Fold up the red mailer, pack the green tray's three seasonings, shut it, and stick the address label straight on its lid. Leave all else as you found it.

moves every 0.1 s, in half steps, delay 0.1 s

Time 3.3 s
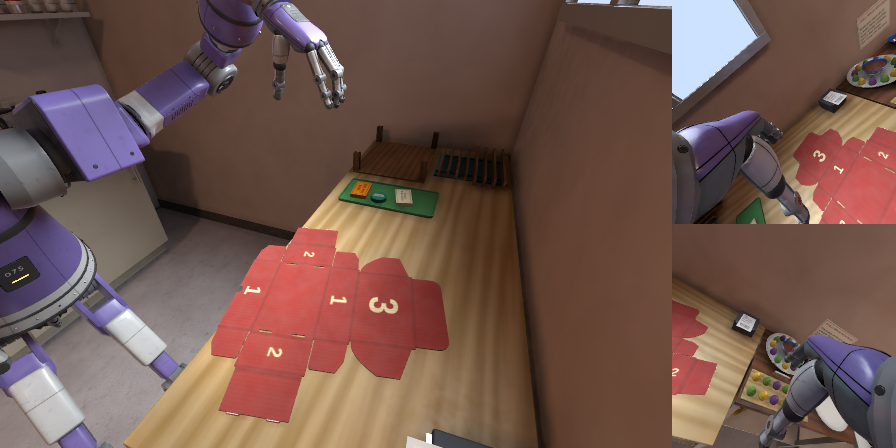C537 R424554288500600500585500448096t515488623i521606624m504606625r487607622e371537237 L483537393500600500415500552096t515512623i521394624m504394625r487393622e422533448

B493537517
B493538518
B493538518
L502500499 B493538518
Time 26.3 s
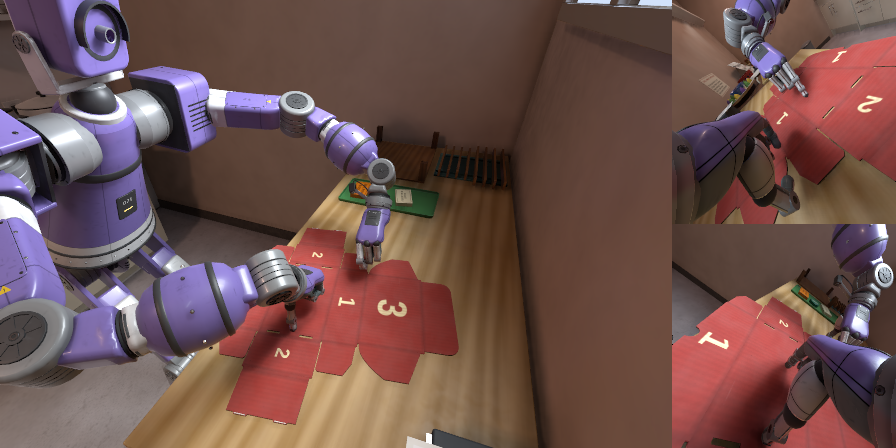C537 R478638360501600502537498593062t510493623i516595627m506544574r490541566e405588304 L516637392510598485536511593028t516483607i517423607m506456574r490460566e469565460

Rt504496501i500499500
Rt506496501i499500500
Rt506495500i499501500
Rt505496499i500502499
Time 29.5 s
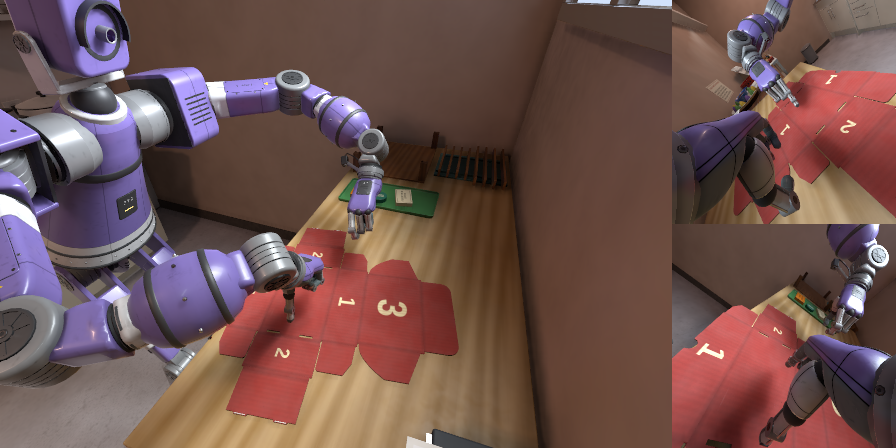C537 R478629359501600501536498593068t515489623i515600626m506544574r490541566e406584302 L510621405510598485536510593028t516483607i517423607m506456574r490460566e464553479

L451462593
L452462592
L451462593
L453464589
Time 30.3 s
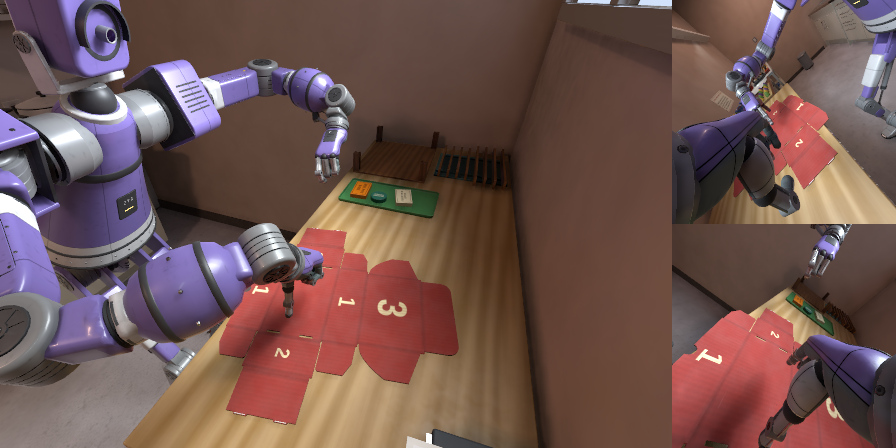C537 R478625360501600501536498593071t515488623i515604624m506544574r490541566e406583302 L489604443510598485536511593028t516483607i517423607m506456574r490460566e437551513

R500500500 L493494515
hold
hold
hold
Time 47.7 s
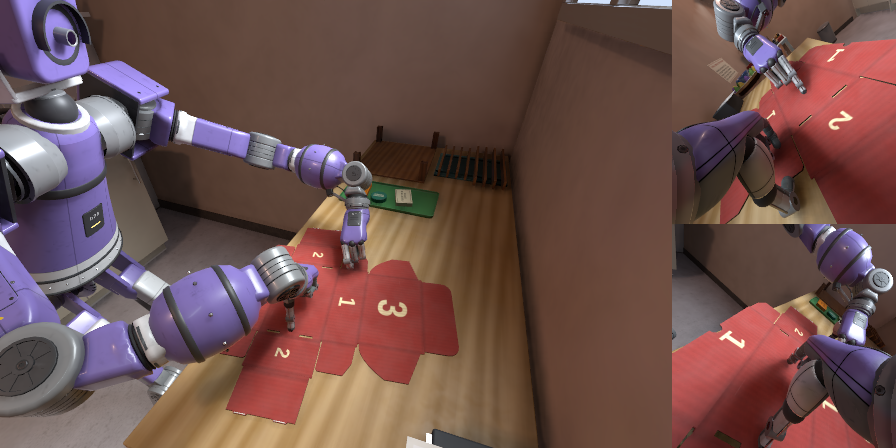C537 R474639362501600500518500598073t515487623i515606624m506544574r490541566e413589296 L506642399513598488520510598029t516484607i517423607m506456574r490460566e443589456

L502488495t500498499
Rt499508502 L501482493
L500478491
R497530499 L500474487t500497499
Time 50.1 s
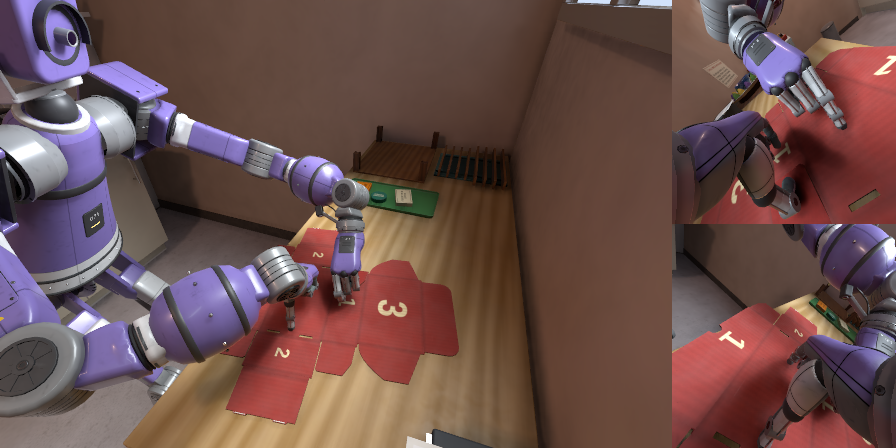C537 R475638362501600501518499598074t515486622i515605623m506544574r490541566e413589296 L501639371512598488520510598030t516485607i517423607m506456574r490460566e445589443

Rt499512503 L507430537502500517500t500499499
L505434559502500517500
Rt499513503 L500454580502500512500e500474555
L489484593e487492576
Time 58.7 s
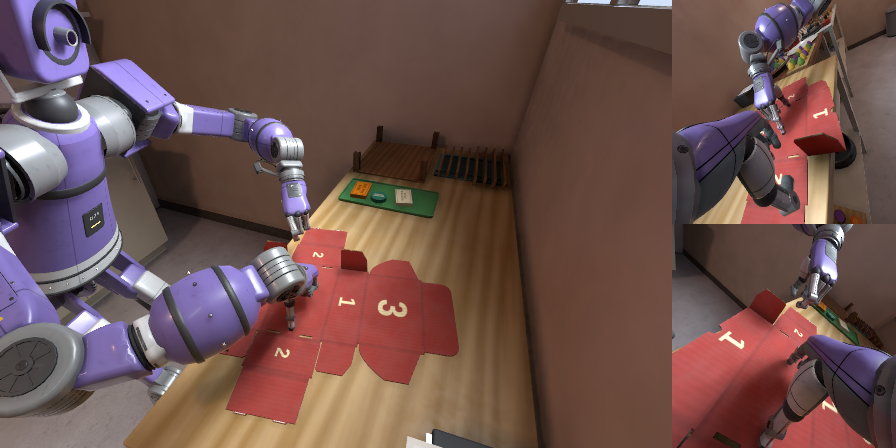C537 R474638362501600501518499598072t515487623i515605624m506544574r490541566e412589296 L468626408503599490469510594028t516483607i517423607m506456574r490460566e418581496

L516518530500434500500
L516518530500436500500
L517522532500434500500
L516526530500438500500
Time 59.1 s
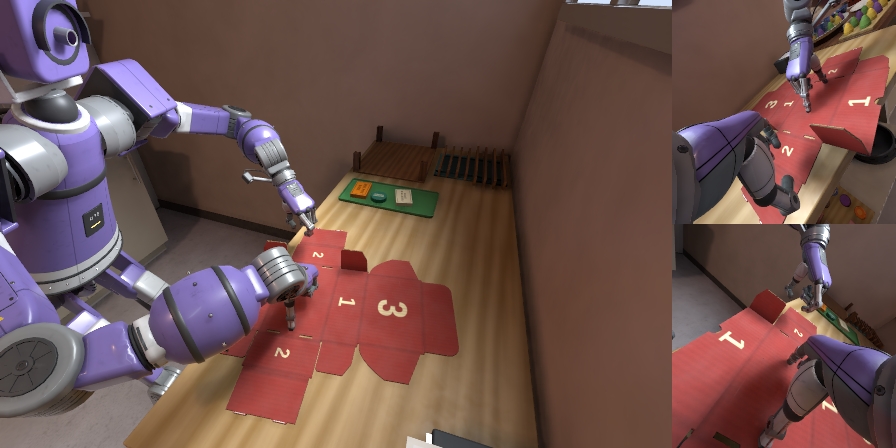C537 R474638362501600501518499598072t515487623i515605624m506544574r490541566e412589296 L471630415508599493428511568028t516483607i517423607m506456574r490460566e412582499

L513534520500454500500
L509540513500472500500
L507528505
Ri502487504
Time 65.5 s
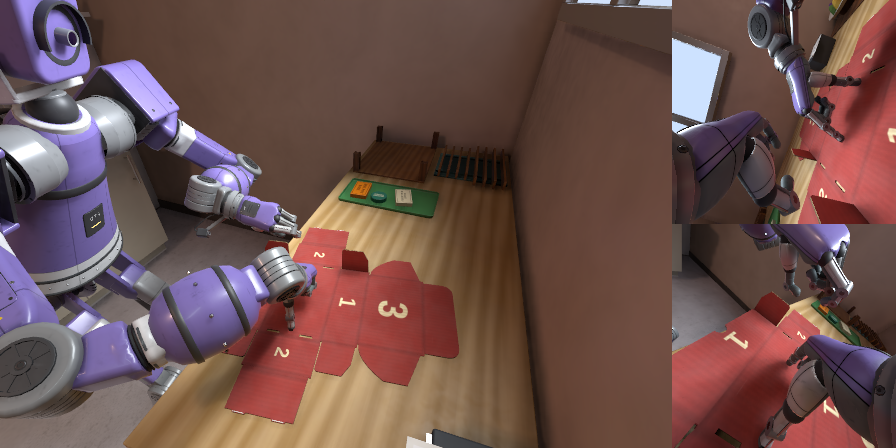C537 R474638362502600501515499599071t515487623i515603624m506544574r490541566e413588295 L469616393564572528430540559028t516483607i517423607m506456574r490460566e421611467

L509500534
L517502568
L522504595e468442604
L522508602497500504500e462424610
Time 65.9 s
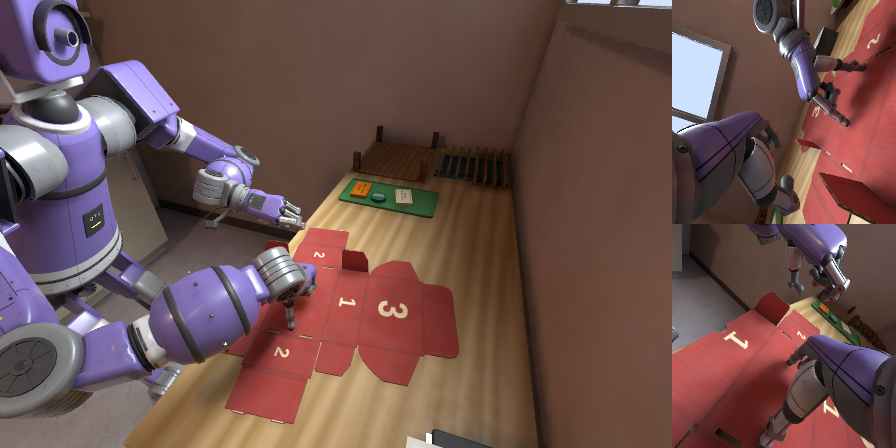C537 R474638362502600501515499599071t515487623i515603624m506544574r490541566e413588295 L471616403564572527430540559028t516483607i517423607m506456574r490460566e418607475

L522524586485496522500e463424591
L521544564473492542500
L516554534465490553500
L513560516463490557500
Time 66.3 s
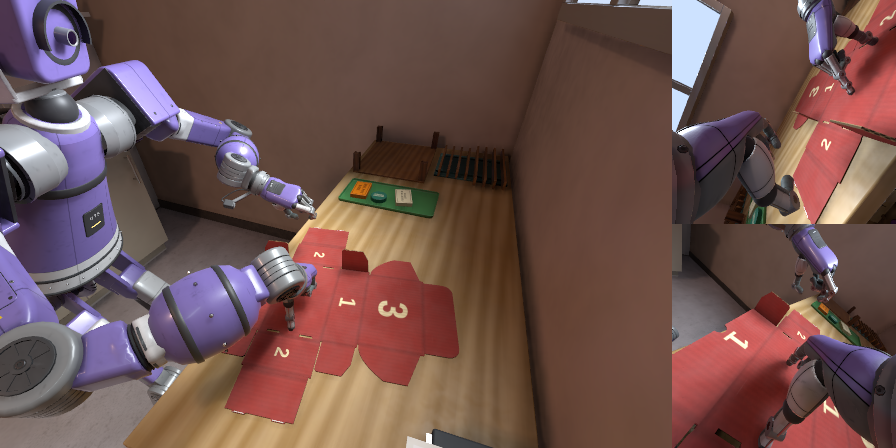C537 R474638362502600501515499599071t515487623i515603625m506544574r490541566e413588296 L475623420546587519420531551028t516483607i517423607m506456574r490460566e411592495

L512566505464490551500
L509572504468492545500
L505564502481496528500
L504548500494498510500
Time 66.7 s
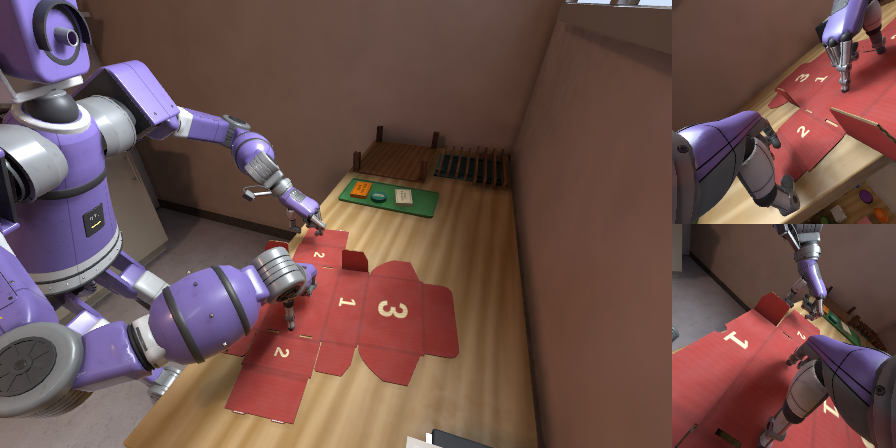C537 R474638362502600501515499599071t515487623i515603625m506544574r490541566e413588295 L475638420512599497409512540028t516483607i517423607m506456574r490460566e410589497

L511528496
Ri505489503 L522510495500500500500
Rt502510502 L519506497
L511506499
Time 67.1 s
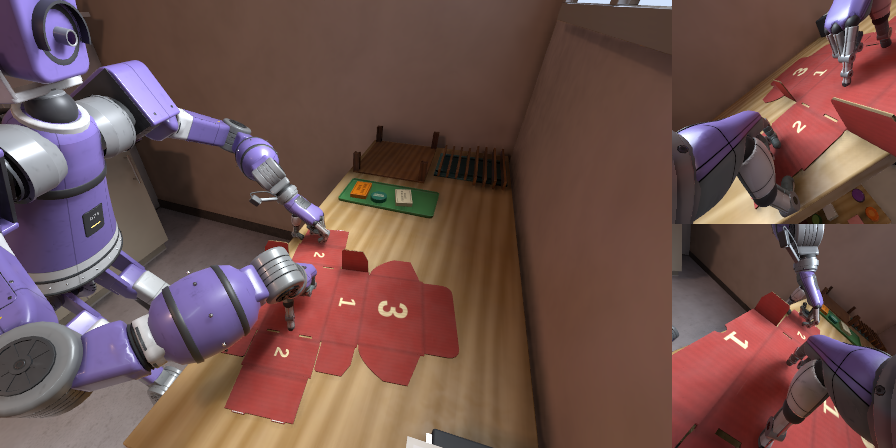C537 R474638362502600501515499599071t515487623i515603624m506544574r490541566e413588296 L477642419509599496409510540029t516484607i517423607m506456574r490460566e410591495

L508498498499500498500
L508488498497500495500t499498499
Rt502510503 L507480496496500489500
L504476495494500485500t499497498
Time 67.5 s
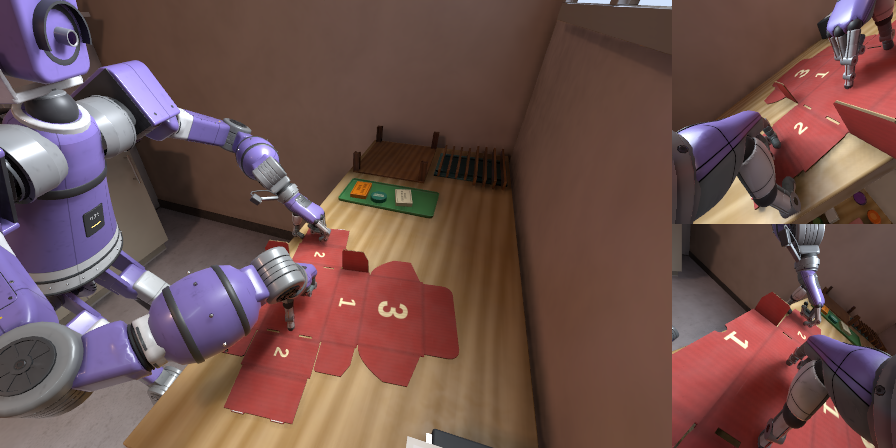C537 R474638362502600501515499599071t515487622i516603625m506544574r490541566e413588295 L478640419511599495409513540030t517485608i517423607m506456574r490460566e410591496

L503472494492500481500e491488512
Rt501509502i504489503 L504470491494500481500e490492510
L505470488496502477500t500497498
L502472487500502475500t500497498
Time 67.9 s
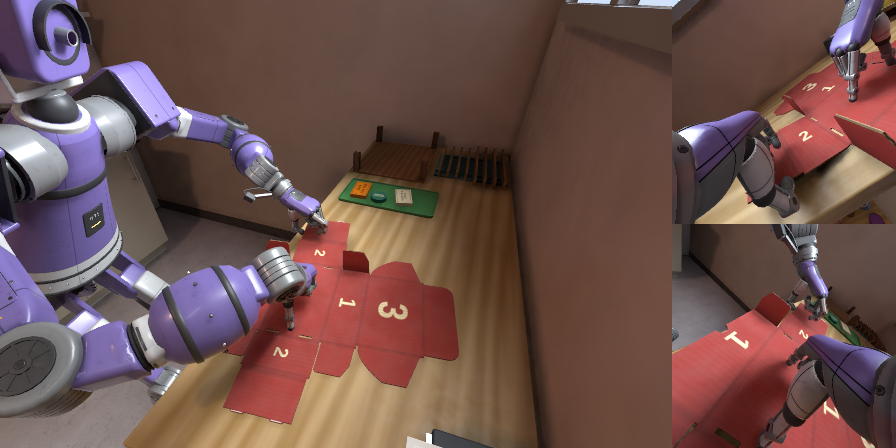C537 R474638362502600501515498599072t515487622i516602625m506544574r490541566e413588295 L478634418524597490412526539029t515484607i517423607m506456574r490460566e408589498

Rt501509502 L501472486504500473500t500497498
L500470484505500472500
Rt501508502 L501470481508502477500t501498499
Rt500507502 L501470477512502480500
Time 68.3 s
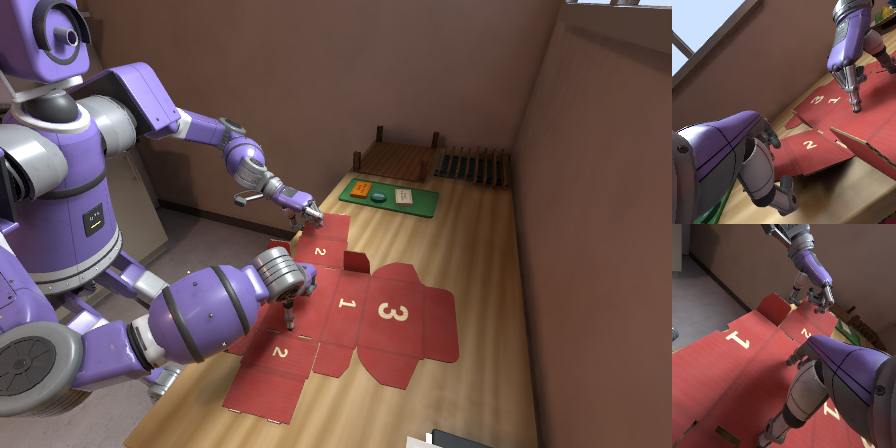C537 R474638362502600501515499599071t516487622i516603625m506544574r490541566e413588296 L477628416542590493418541541027t515482606i517423607m506456574r490460566e405592498

L500468470515502481500
Rt500507501 L497468465517502481500
R492532498 L498470458521500484500
Rt500507501 L497472454525500487500t501499499
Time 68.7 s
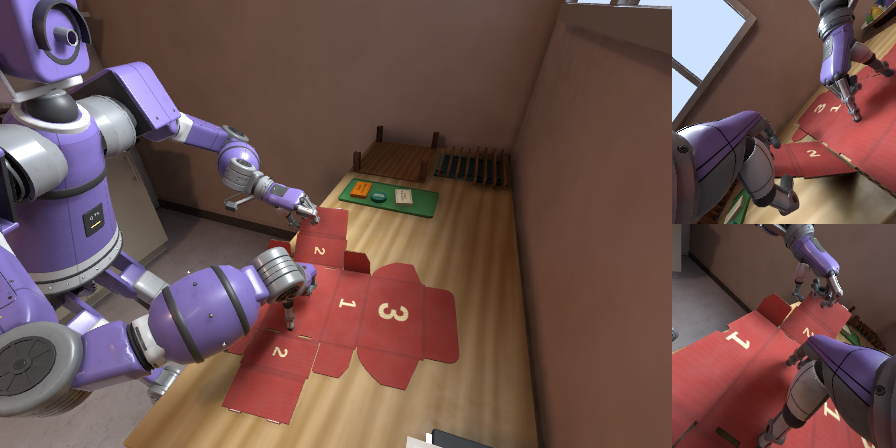C537 R474638362502600501515498599072t516487622i516602625m506544574r490541566e413588296 L476622410553585502425546547027t516482606i517423607m506456574r490460566e407597494

L496476447526500488500e547538436
Rt499505501i503489503 L495482446526500488500
L497488449523500488500
Rt499506501 L497492454521500489500t501499499
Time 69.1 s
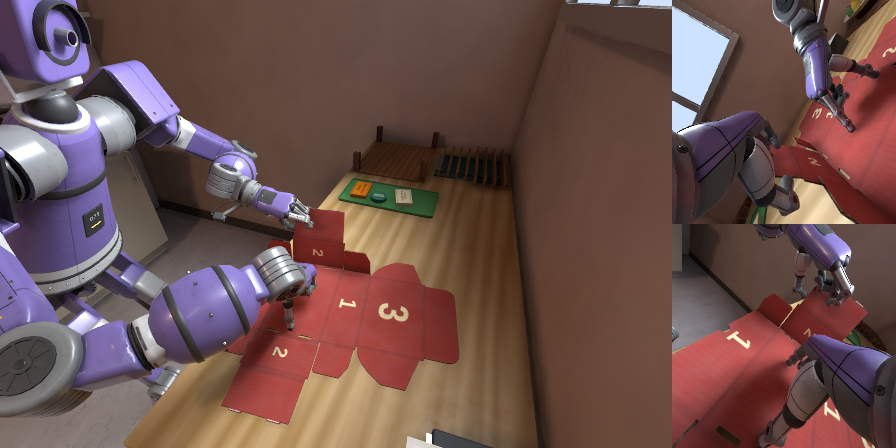C537 R474638362502600501515499599072t516487622i515602625m506544574r490541566e413588296 L474617400560578517429542556028t516483606i517423607m506456574r490460566e416605481

L500496462518500490500
Rt499506501 L501496468512500493500t501499499
L502498478507498496500
Ri504490503 L502498487
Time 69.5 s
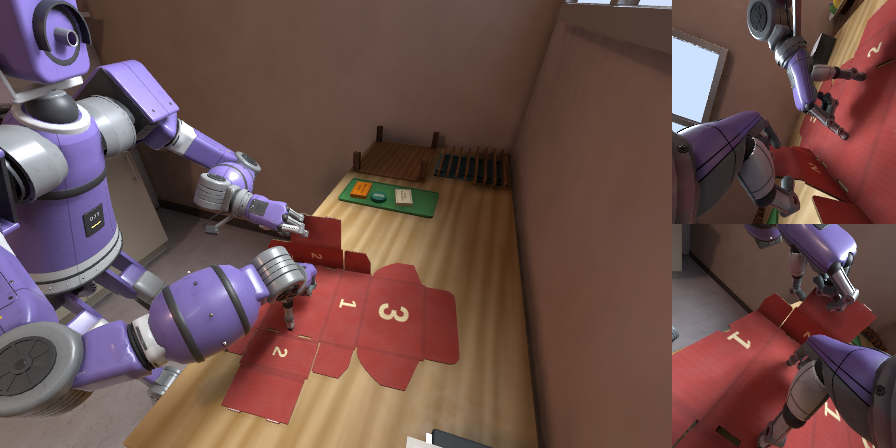C537 R474638362502600501515499599072t515487622i515602625m506544574r490541566e413588296 L473616394564572526431539561029t516484607i517423607m506456574r490460566e420610469

Ri504490502 L493496495499500498500
Ri504491502 L482496501
L486500503t500499499
Lt499501500
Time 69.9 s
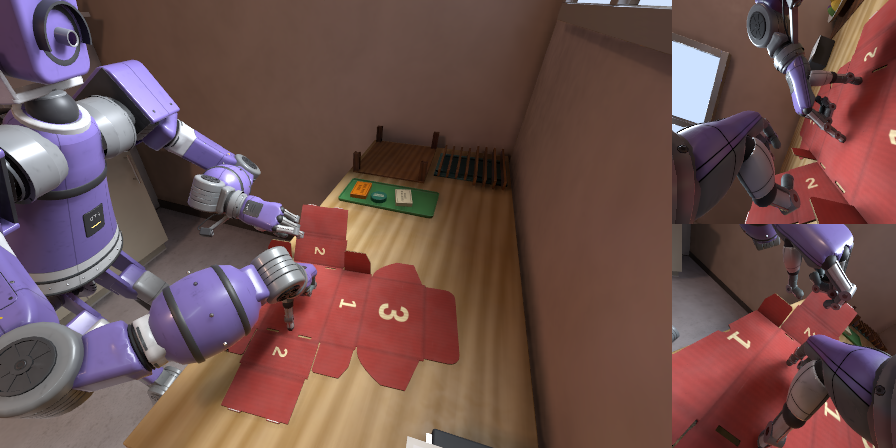C537 R474638362501600501515499599072t516487622i515603624m506544574r490541566e413588295 L470616393565572526431540561027t517482606i517423607m506456574r490460566e420611468

Ri504490503
Rt498505501i504489503 L502500499
hold
Lt500501500
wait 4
Rt498506501
hold
Rt497506501
hold
hold
hold
Ri505489503
hold
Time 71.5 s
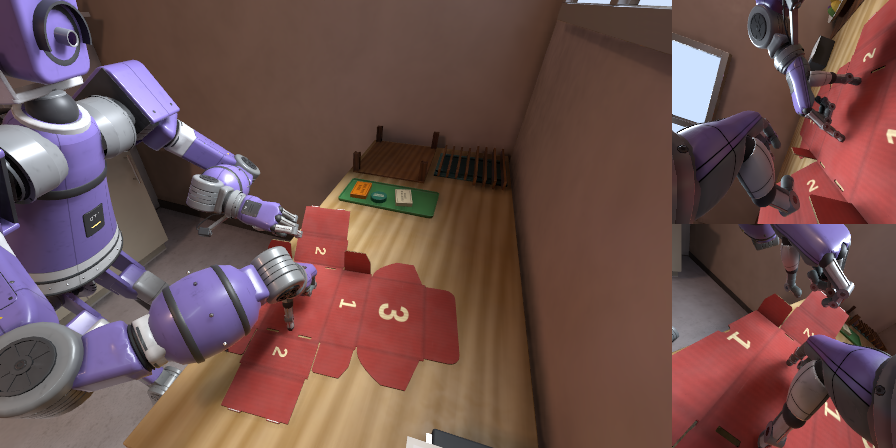C537 R474638362501600501516499599072t515487622i515602625m506544574r490541566e413588295 L470616393565572526431540561028t516483607i517423607m506456574r490460566e419611468

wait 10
Ri504489503
hold
hold
hold
hold
hold
Rt496506501
hold
hold
hold
hold
hold
hold
Lt501502504i499497506
Lt504509512i498488514
Lt499518517i498478516
Lt498523512i500477509
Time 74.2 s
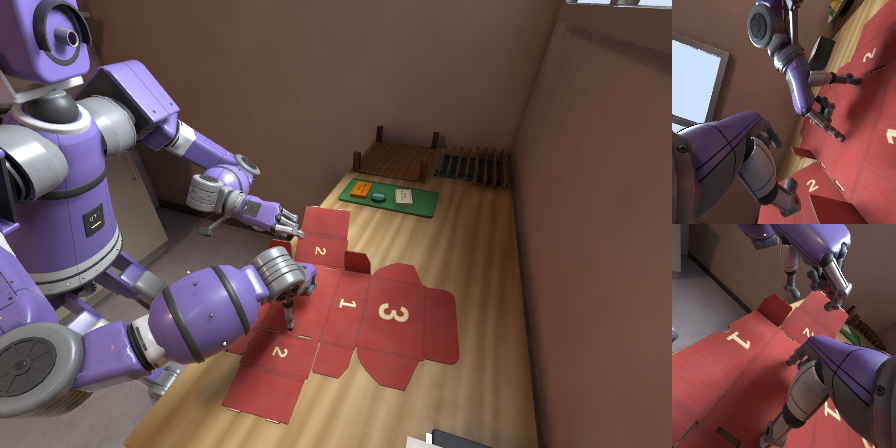C537 R474638362501600501516499599072t515487622i515602625m506544574r490541566e413588295 L470616393565572526431540561038t518489615i515414619m506456574r490460566e419611468

Lt498519504
Li501494499
Lt499505499
hold
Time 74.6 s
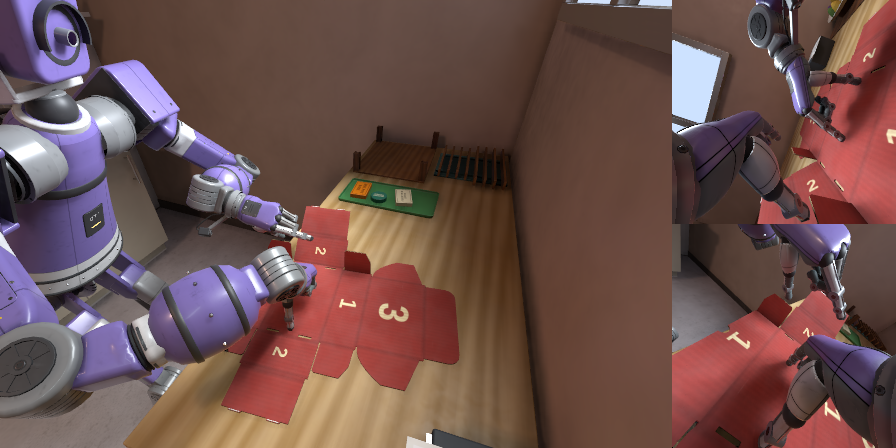C537 R474638362501600501516499599072t515487622i515602625m506544574r490541566e413588295 L470616393565572526431540561069t516510623i515395624m506456574r490460566e419611468

hold
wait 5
R498502496497502504500t499515503i501488502
R505472493499508503500t500518502i500486500 L504502498502504504500
R521448472500510496500t502517496i499487496 L508506489504522516500e517472523
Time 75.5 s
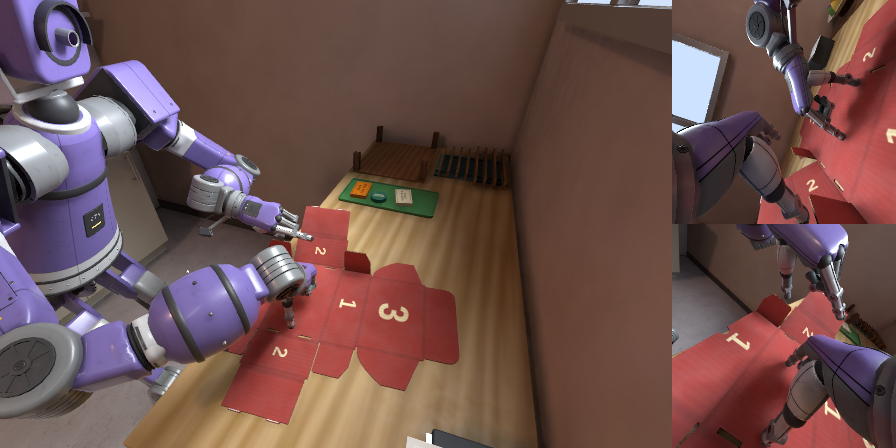C537 R474637362500600501518499598060t513495624i517595626m506544574r490541566e413588295 L470616393564572526431539561071t515512623i515394623m506456574r490460566e419612468

R534440450502510492500t501512489i499492489 L512512480506542528500
R541462430507506487500t501511484i500491483 L517514477508552536500
R547486415507502485500t500505490i500492486 L518516474509556538500
R547502406506500485500t500505492i500497492 L518516474507556537500
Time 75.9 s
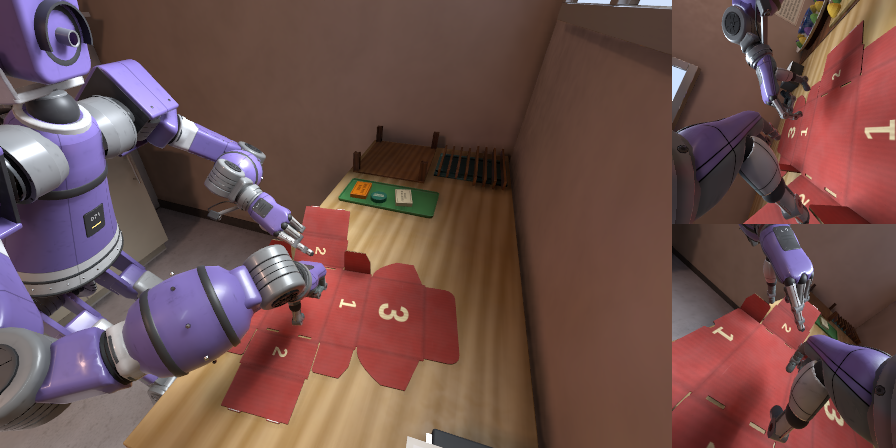C537 R482627350508600504524495597034t516513612i516580612m506544574r490541566e411584291 L472619389554583513447522582071t515512623i515394623m506456574r490460566e424603474

R544508405504498486500t500504498i500498500 L518514474505554538500
R531520415502498492500t501512497i501491499m500500497r500500498 L518514474508554539500
R521530425502500495500t500500501i500499499m500499500r500499500 L520514473508554539500
R513540452t501505498i501495497m500500499r500500499e502504504 L520516471507554537500
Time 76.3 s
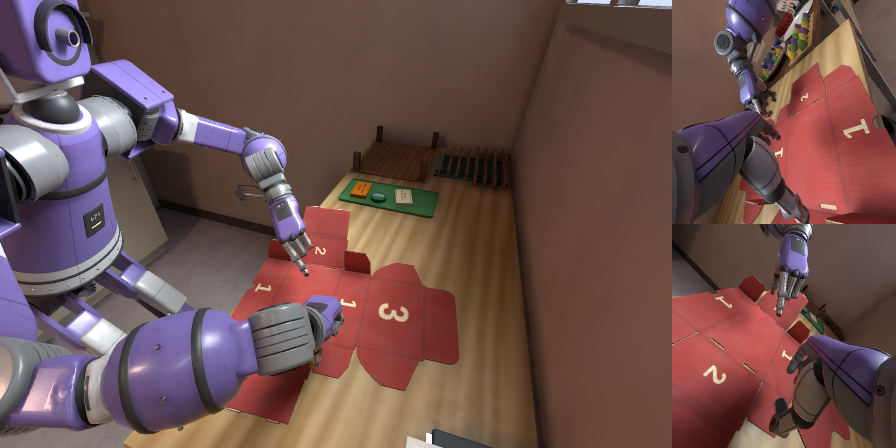C537 R490630331515599507522490597022t516521607i516573608m506544573r490541565e409584289 L475623383531595501480505598071t515512623i515394623m506456574r490460566e432592475

R506542478t500495499i499505500m500500501r500500501 L520522471507554537500
R502526495498500501500t500497499 L517536473506548536500
R500510500m500500501 L513550477504540528500
L506554485502526517500
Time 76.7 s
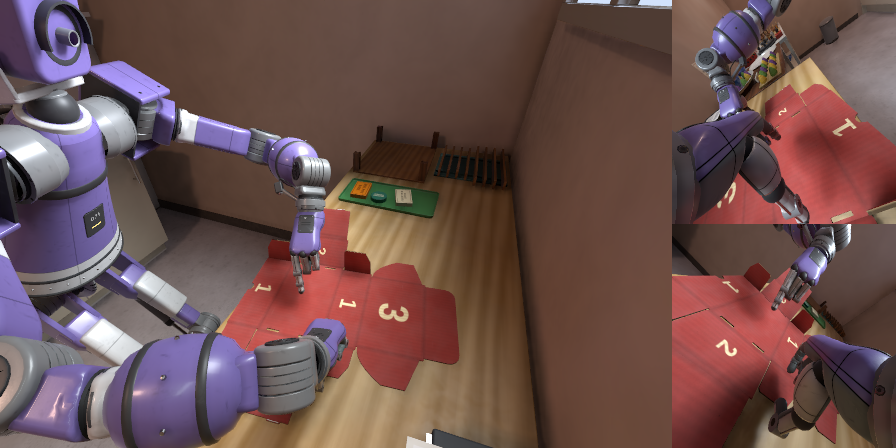C537 R491637326516598507522489597027t516518606i516577607m506544574r490540566e409586290 L478629376504600499517500599071t515512623i515394623m506456574r490460566e441588462

L503548496
L501540502
L499532503
L500526500
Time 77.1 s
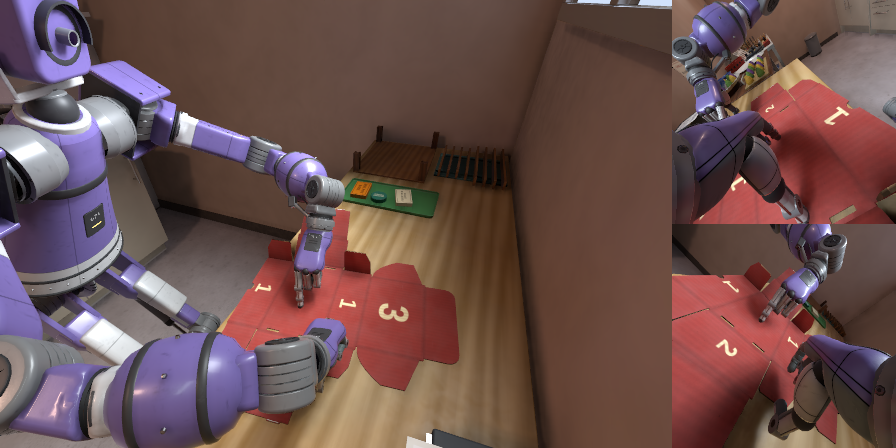C537 R491637326516598507522490597028t516517606i516577607m506543574r490540566e410586290 L479638375500600500525500597072t515513623i515394623m506456574r490460566e442591455

R500502500 L499532503
L500534504t500498501
L500534504
Lt500497501
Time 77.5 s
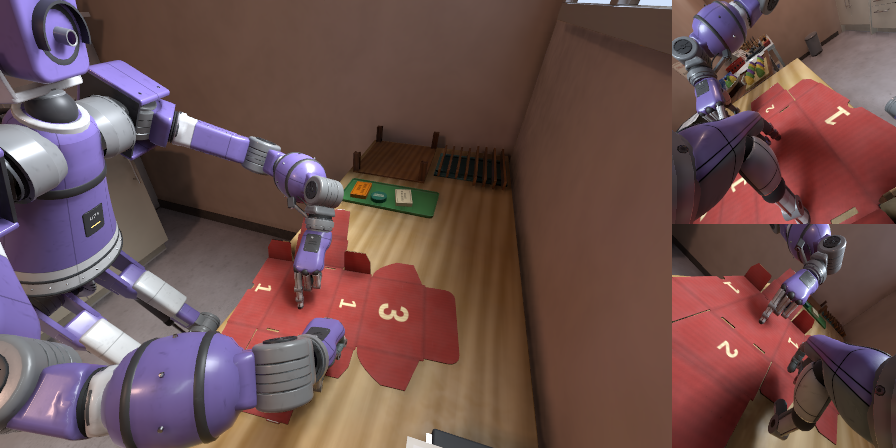C537 R491637326516598507522490597028t516517606i516577607m506543574r490540566e409586290 L479638375501600499525501597073t515514622i515395624m506456574r490460566e442591454

Lt500496501
hold
hold
R506502499 Lt500495502
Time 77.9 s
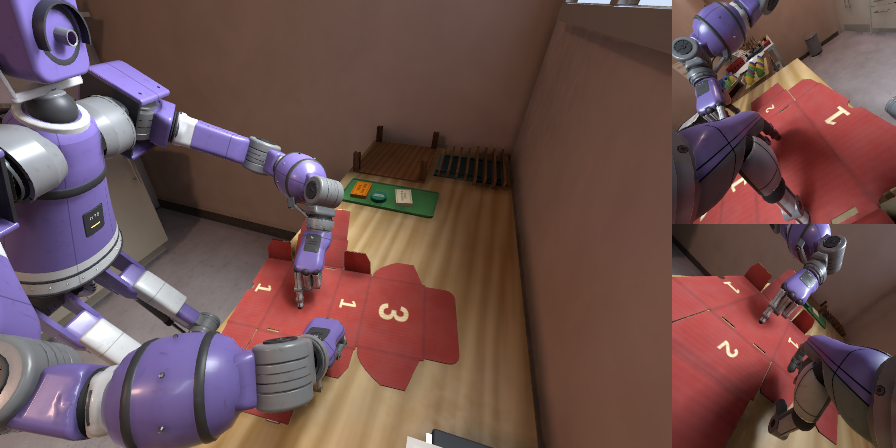C537 R491637326516598507522490597028t516517606i516577607m506543574r490540566e409586290 L479639375501600499525501597074t515515622i515395624m506456574r490460566e442591454

R508502498 Lt500494502
hold
R504502500 Li500501500
Lt500493501i500502500
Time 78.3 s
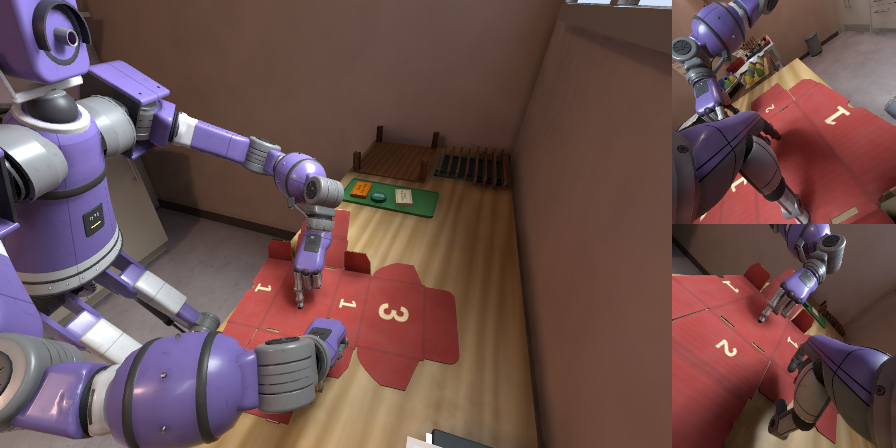C537 R491637326516598507522490597028t516517606i516577607m506543574r490540566e410586291 L479639375501600499525501597073t515514622i515394624m506456574r490460566e442591454

Li500503500
Li500504501
Li499507502
Lt499494501i499510503
Li499512504
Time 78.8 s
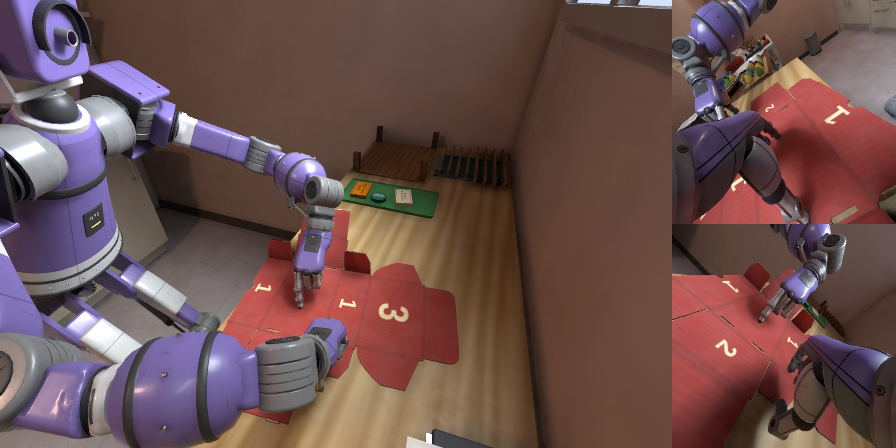C537 R492637326516598507522490597028t516517606i516577607m506543574r490540566e410586291 L479639375501600500525500597074t515514622i516393623m506456574r490460566e442591454

Li499514504
Li500515504
hold
hold
Lt499492502
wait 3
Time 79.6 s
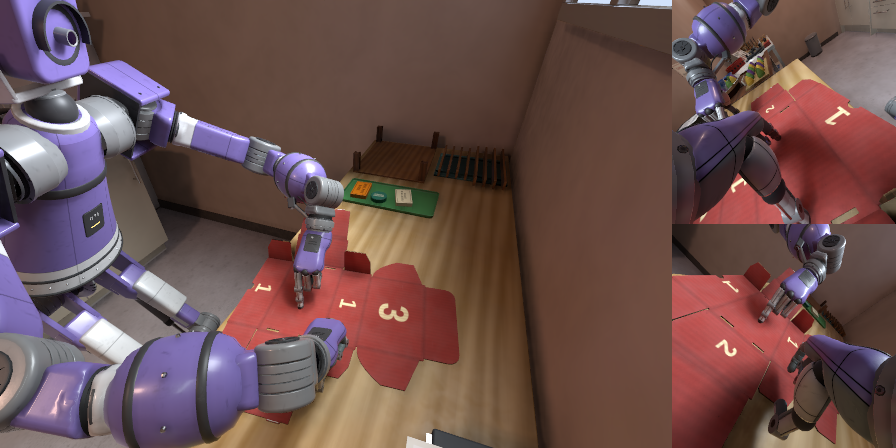C537 R491637326516598507522490597028t516517606i516577607m506543574r490540566e410586291 L479638375500600499525501597074t515516621i515395624m506456574r490460566e442592454

hold
hold
hold
Lt498492502
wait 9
Lt498493501
R502508499
R502520499
R504528500
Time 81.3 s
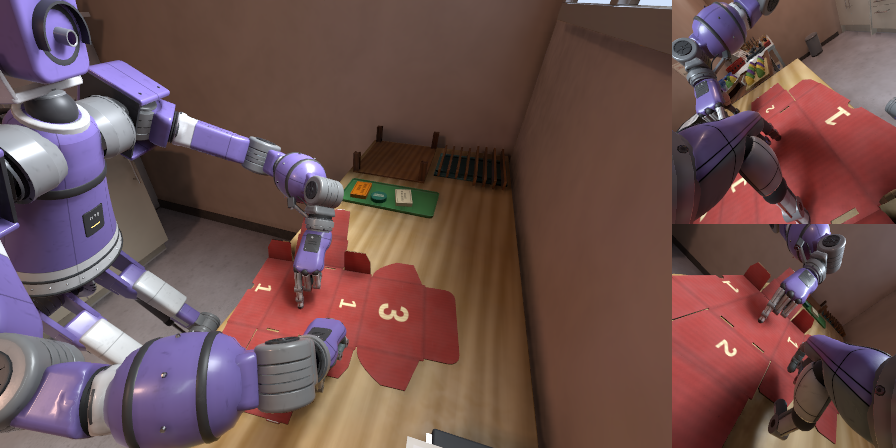C537 R491637326516598507522490597028t516517606i516577607m506543574r490540566e410586291 L479638375500600499525501597074t515515622i515395624m506456574r490460566e442592454

R504528500
R505520504
R508512514 Lt498492502
R508506519
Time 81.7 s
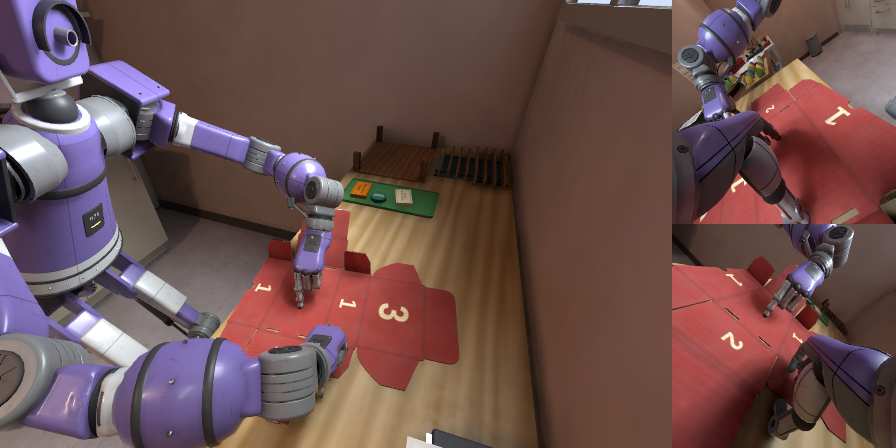C537 R492642327516598507522490597028t516517606i516577607m506543574r490540566e410588292 L479638375500600499525501597074t515515621i515395624m506456574r490460566e442592454

hold
R505502504
R505498504
R505492504
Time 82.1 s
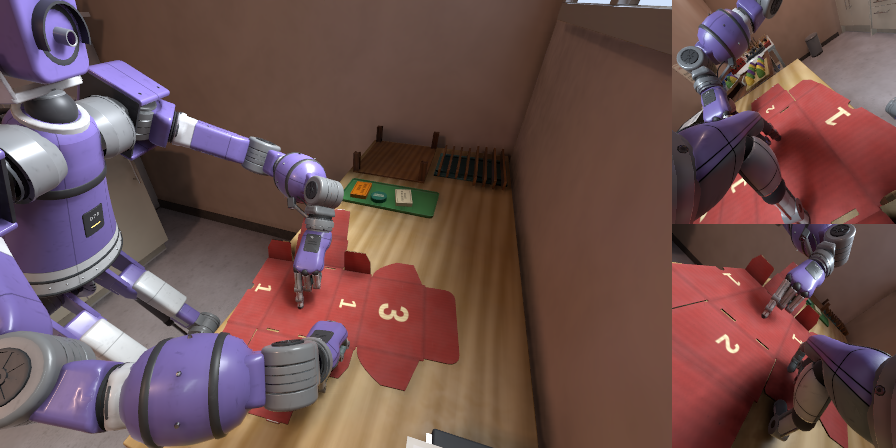C537 R492642329516598506522490597029t516516607i516577607m506543574r490540566e411588293 L479638374500600498525501597074t515516621i515396624m506456574r490460566e442592454

R503486505
R504482507
R505478509t500502499
R507474512
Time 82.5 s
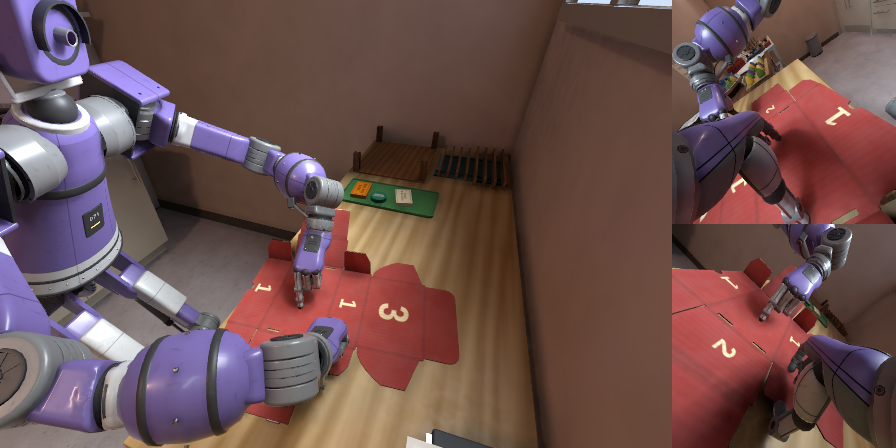C537 R492639329516598506522490597030t516515607i516577607m506543574r490540566e411587293 L479638374500600499525501597074t515515622i515396624m506456574r490460566e442592454

R508474519
R508474523t500503499
R509476529
R510478535 Lt498492501
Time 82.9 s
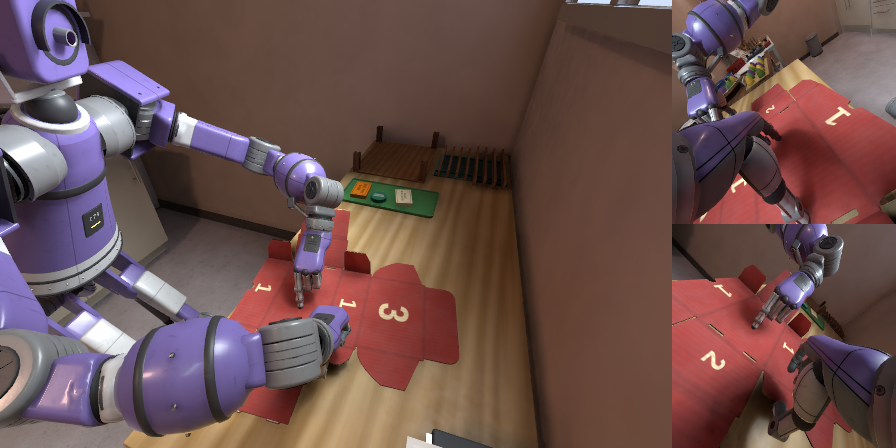C537 R493633331516598506523490597030t516515607i516577607m506543574r490540566e412585292 L479638374500600499525501597074t515515622i515396624m506456574r490460566e442592454

R513484541
R513492545t500503499e517492514
R514504547 Lt497492501i501513503
R513518545 Lt498492502
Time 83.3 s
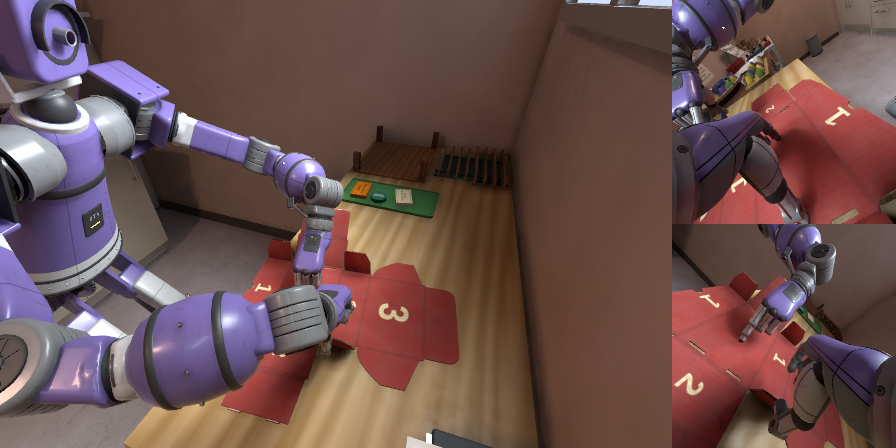C537 R495627339516598506522490597027t516518606i516577607m506543574r490540566e414583294 L479638375501600499524501597074t515515621i515395624m506456574r490460566e442592454

R512528543t500499500 Lt498492502
R512536539t501496501
R513540536t501495501
R514532538t501497501 Lt498491502
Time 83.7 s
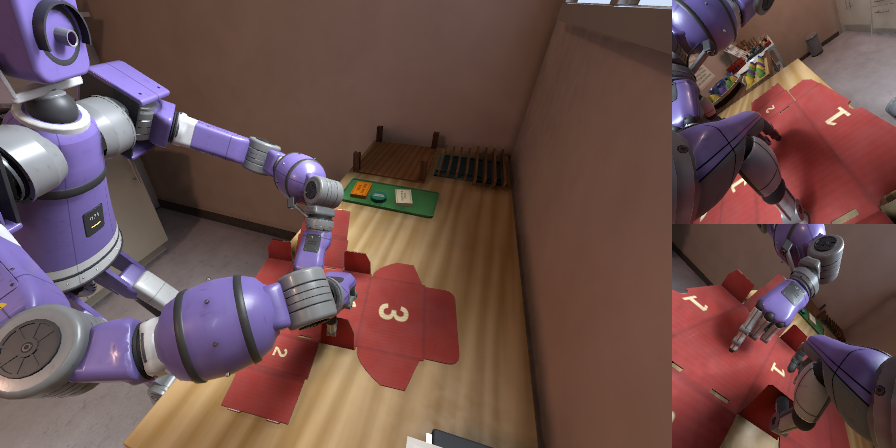C537 R497631348516599506522490597026t516519606i516577607m506543574r490540566e418584299 L479638374500600499524501597074t515515621i515396624m506456574r490460566e442592454

R512534534 Lt498492502
R510534526t500498500
R507530517
R505526509t500499500
